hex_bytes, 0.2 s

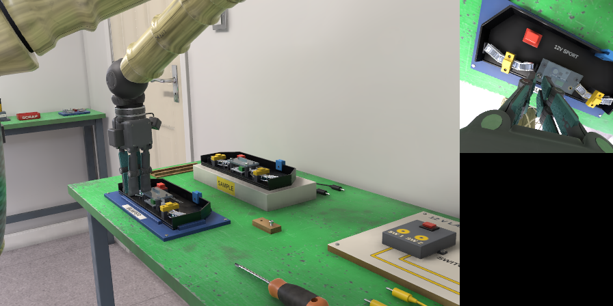R -217 291 1001, 0 100 1, 64 1 -77, 13. Camera 350, -1 22 97, 100 4 0

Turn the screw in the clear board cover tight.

8048517FE7FF7FF43BE23
